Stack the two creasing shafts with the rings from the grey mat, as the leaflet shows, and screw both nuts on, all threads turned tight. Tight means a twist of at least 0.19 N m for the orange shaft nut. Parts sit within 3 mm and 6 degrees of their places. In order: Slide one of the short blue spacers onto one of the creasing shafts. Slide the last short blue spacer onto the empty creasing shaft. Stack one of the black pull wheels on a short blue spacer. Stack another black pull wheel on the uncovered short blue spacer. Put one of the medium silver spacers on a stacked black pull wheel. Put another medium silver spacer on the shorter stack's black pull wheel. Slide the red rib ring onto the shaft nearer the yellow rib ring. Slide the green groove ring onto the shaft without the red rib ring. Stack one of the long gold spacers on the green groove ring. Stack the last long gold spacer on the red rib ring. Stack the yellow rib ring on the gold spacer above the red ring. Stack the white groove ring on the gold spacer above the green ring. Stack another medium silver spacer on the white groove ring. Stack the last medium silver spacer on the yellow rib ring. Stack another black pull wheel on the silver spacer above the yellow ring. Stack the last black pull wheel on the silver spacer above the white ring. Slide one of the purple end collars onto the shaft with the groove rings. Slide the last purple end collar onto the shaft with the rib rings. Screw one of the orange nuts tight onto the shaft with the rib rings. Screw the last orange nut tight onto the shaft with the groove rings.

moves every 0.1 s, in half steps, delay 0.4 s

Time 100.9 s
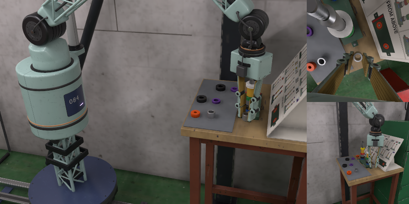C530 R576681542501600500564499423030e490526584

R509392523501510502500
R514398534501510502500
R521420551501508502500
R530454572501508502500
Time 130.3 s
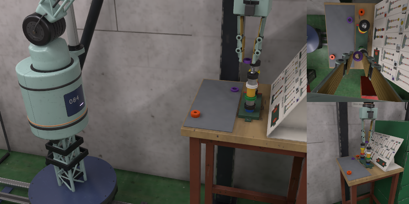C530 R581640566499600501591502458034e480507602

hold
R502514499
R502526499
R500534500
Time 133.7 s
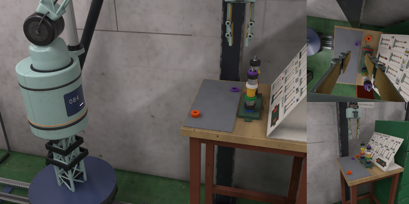C530 R579643612500600499595499469052e479501627

R499602498
R499582498501496497500
R501560497
R499534498501498497500
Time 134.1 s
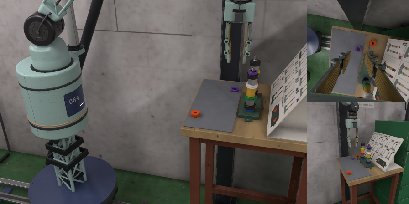C530 R579666613499600499596501473052e489511626

hold
R500500500
hold
hold
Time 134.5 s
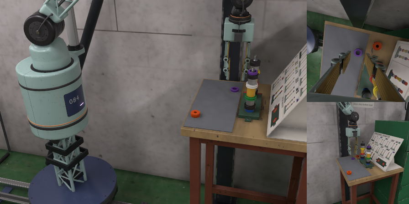C530 R579682613499600500597501476052e495517624

R500518500
R500536500
R500546500
R499540498
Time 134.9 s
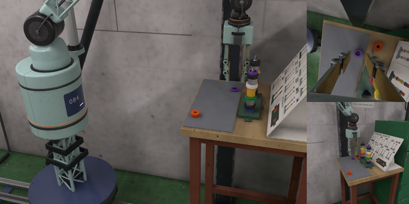C530 R579683613500600500597500476052e495517624

R500530500
R500520500
hold
R500502500
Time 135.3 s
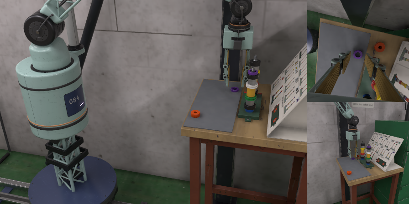C530 R579690613499600500597501476052e499522624

R500500500
R500502500500500500478
hold
R500500500
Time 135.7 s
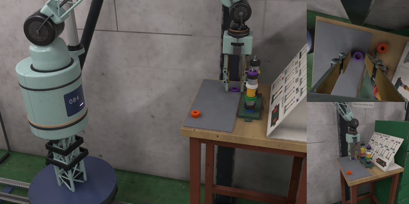C530 R579694613500600500597500476052e500523624

hold
hold
hold
R500496500
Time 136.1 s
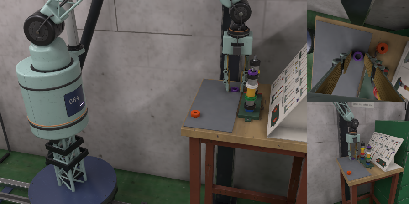C530 R579694613500600500597500476040e500523624

R500476500
R500450500500498500500
R502422496500488500500
R507406493500476500500
R508398487501470502500
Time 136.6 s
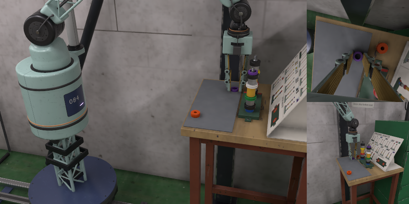C530 R579692613500600500597500476035e499522624

R512396482499468503500
R514396478499466503500
R517398476499466503500
R523402470501466502500
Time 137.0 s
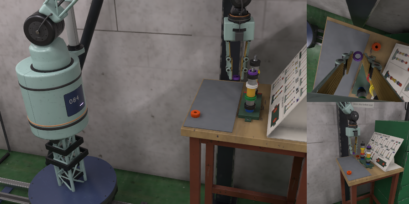C530 R580673611501600500600499491035e490512624

R529410461501466502500
R537432445501468502500
R543456439498470501500
R539486447498478501500
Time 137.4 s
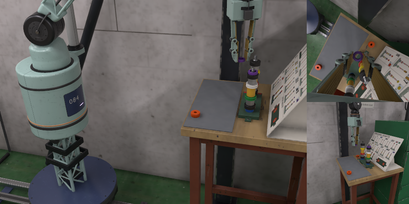C530 R584651606501600500599499517035e484506623

R527502462499486498500
R515508480
hold
hold
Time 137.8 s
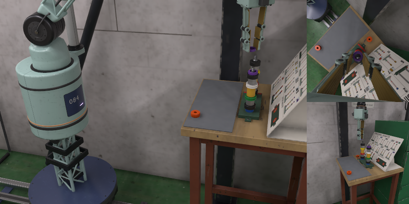C530 R592640594499600501593501537035e486509617

hold
hold
R500512500
R500526500
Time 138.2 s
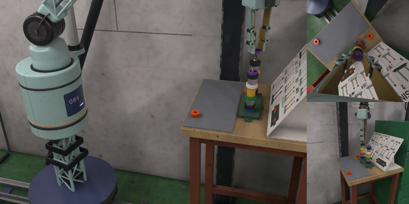C530 R594641592500600500592500540035e487511615

R502536499
R500532500
R500526500
R500520500
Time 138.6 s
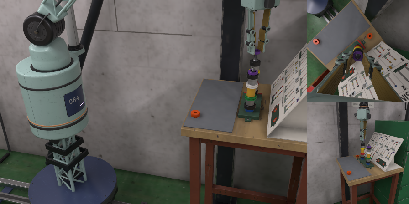C530 R594643592500600500592500540035e488511615

R499512498
hold
hold
hold
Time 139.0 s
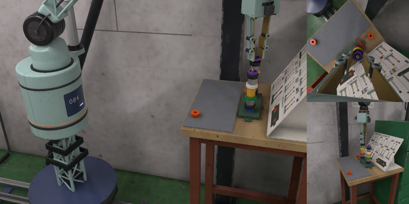C530 R594649592500600500592500540035e490513615

R500500500500500500514
hold
hold
hold
hold
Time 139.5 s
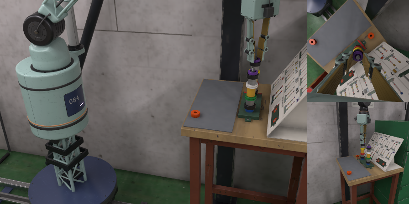C530 R594650592500600500592500540035e490513615

hold
R496496512
R486494532
R483502553498494501500
R488524567498484501500
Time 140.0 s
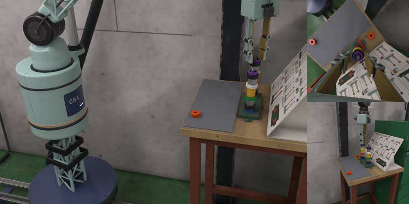C530 R594650592500600500592500540049e490513615

R503552564501474502500
R516570552501468502500
R526582541500464500500
R528584537502464499500
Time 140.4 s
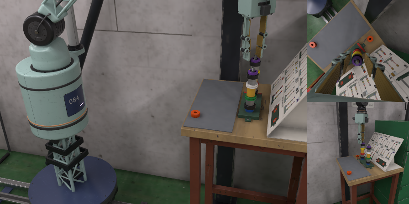C530 R591650600501600500590500543049e488511620

R525580533502466499500
R526576531502468499500
R522564529501474497500
R516544520501484497500
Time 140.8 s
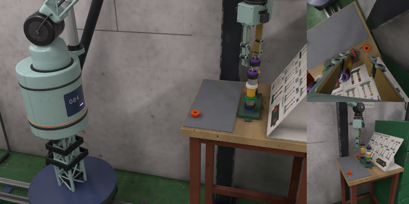C530 R595666611499600499577501564049e497520625

R510524510501492497500
R504510502501496497500
hold
hold
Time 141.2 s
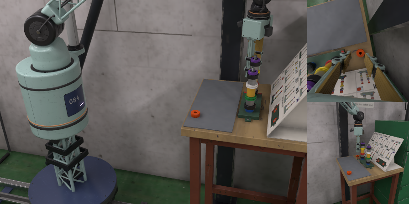C530 R600681617499600500561501579049e505529628

hold
R502518499
R502536499
R500546500
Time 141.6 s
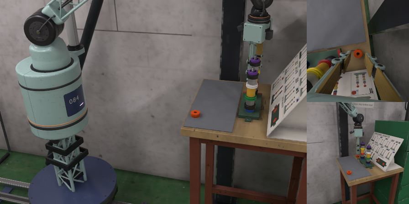C530 R600683618499600500559501581049e505530628

R498542501
R500530500
R500522500
hold
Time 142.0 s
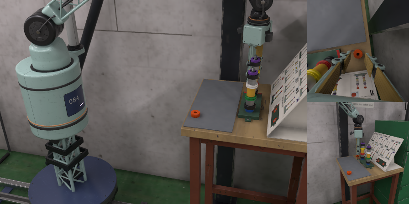C530 R601688618499600500559501581049e508533628

R500504500
hold
R500500500502500499480
hold
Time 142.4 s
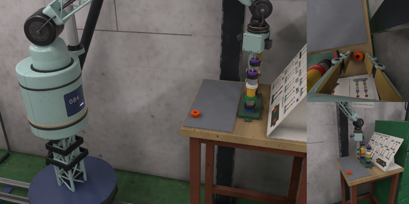C530 R601694618499600500559500581049e509536627

R500500500500500500500
hold
hold
hold
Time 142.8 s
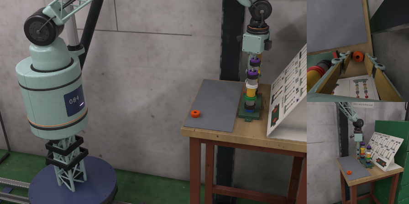C530 R601694618500600500559500581043e509535627

R500498500
R500478500
R500454500
R499426498500498500500
R499410496500494500500
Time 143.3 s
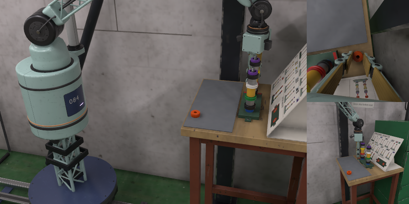C530 R601694618500600500559500581037e509535627

R498400494501492502500
R499398491499490503500
R496400488499490503500
R497398485499492503500
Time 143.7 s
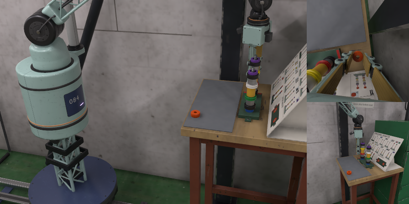C530 R601680618501600500558499582037e504527628

R495400479501492502500
R493404473501490502500
R488416455501490502500
R483436436499492503500
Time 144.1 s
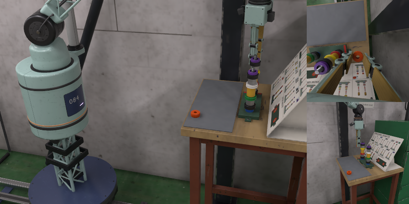C530 R600661616501600500552500585037e498520627

R481470423499492503500
R482500425500492500500
R485512440498494501500
R489508459
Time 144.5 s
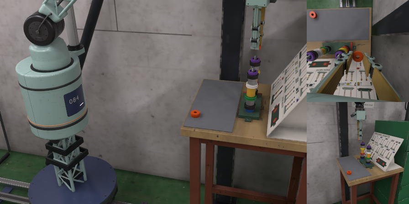C530 R598641608501600500546499589037e490512625

R495504482
R498502494
hold
hold
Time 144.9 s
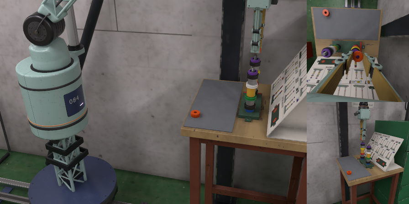C530 R594640593500600501542499591037e488511616

R500504500
R500506500
R500508500
R500508500
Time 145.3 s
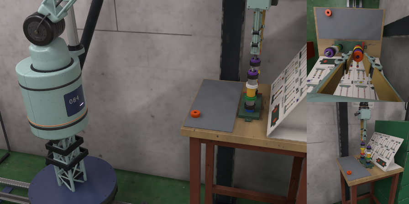C530 R594641592500600500542500591037e488511616

R500508500
R500506500
R500504500
hold
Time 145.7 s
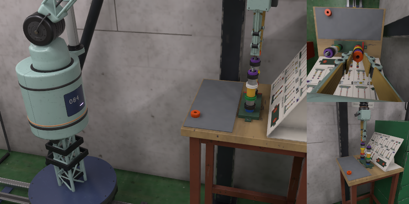C530 R594643592500600500542500591037e488511616

hold
hold
R500504500
R500508500
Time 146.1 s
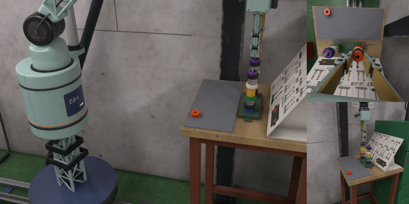C530 R594644592500600500542500591037e488512615

R500510500
R500506500500504500500
R500506500500532500500
R499506498500564500500
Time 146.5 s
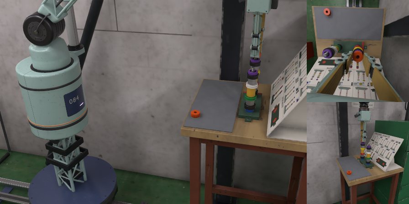C530 R594645592500600500542500591037e489512615

R499506498500580500500
R500506500500582500500
R500506500500582500500
R500506500500582500500
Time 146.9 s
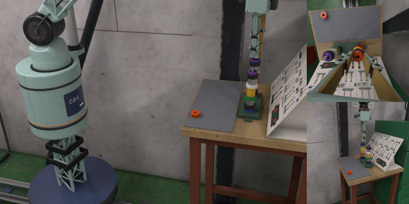C530 R594645592500600500556500583037e489512615

R499506498500580500500
R499506498500580500500
R500506500500582500500
R500506500500582500500
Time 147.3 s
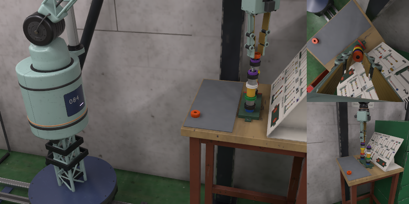C530 R594645592500600500596500527037e489512615

R500506500500582500500
R500506500500582500500
R500506500500582500500
R500506500500582500500
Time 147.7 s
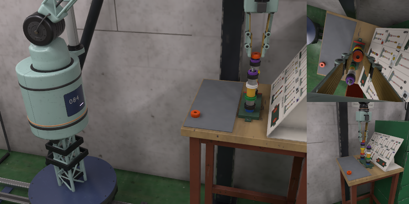C530 R594645592500600500597500474037e489512615

R500506500500580500500
R500506500500580500500
R500506500500582500500
R500506500500582500500
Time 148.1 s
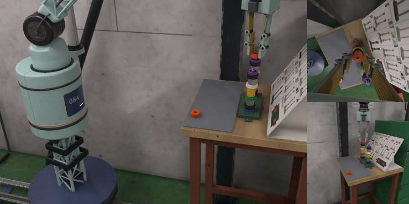C530 R594645592500600500558500418037e489512615

R500506500500582500500
R500506500500582500500
R500506500500582500500
R502506499500582500500
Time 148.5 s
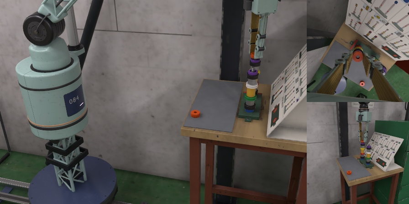C530 R593645592500600500501500400037e489512615

R502506499500580500500
R502504499500580500500
R502504499500582500500
R502504499500582500500
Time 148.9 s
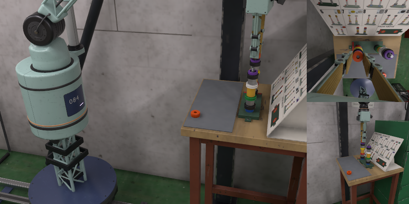C530 R594645592500600500442500418037e489512615

R502504499500582500500
R502504499500582500500
R502504499500582500500
R502502499500582500500
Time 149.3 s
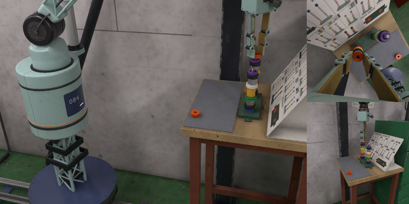C530 R594645592500600500406500466037e489512615

R502502499500582500500
R502502499500580500500
R502502499500580500500
R502502499500582500500
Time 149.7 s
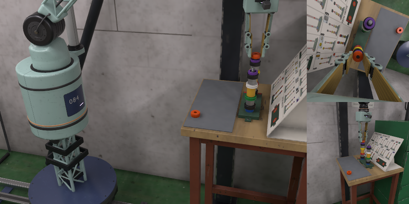C530 R594645592500600500402500520037e488512615

R501502497500582500500
R501502497500582500500
R502500499500582500500
R500500500500576500500
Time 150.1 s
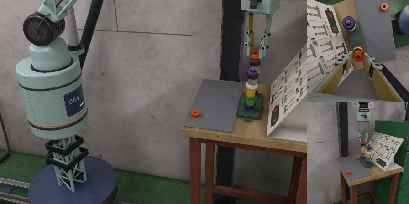C530 R594645592500600500437500578037e489512615

R500500500500546500500
R501500497500516500500
hold
hold
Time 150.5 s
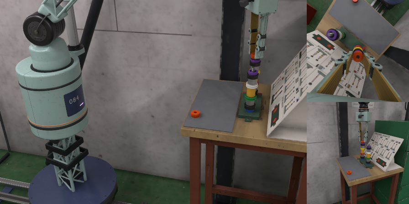C530 R594645592500600500485500599037e489512616

R500500500500500500514
hold
hold
hold
R500502500500494500500
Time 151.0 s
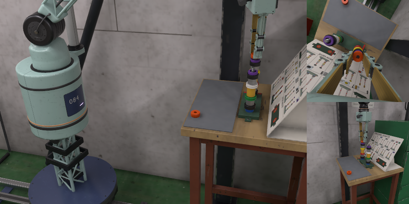C530 R594645592500600500499500600037e489512615

R500502500500466500500
R500500500500436500500
R500498500500424500500
R500500500500420500500
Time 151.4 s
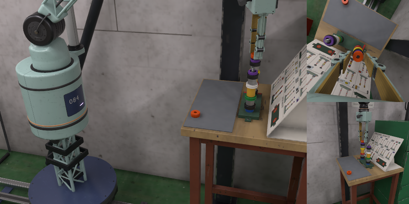C530 R594645592500600500497500600051e489512615

R500502500500420500500
R500500500500422500500
R500500500500422500500
R500500500500422500500
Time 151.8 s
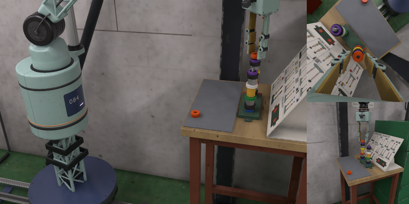C530 R594645592500600500453500588051e489512615

R500500500501420502500
R500500500500420500500
R500500500500422500500
R500500500500422500500
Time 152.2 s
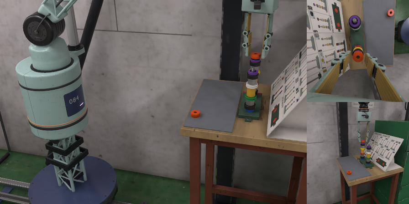C530 R594645592500600500411500546051e489512615

R500500500500422500500
R500500500500422500500
R500498500500422500500
R500500500500420500500
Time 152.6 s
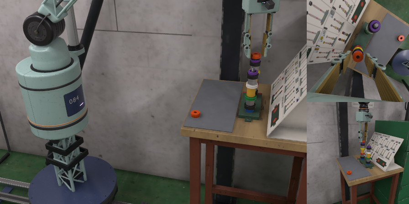C530 R594645592500600500402500479051e489512615

R500502500500420500500
R500500500500422500500
R500500500500422500500
R500500500500422500500
